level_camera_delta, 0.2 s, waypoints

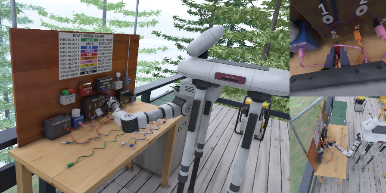R -302 669 1503, -61 71 35, 50 0 87, 13. Base. Camera 732, 3 30 95, 99 -11 0

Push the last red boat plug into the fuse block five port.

R500500500500500500487 B500500500
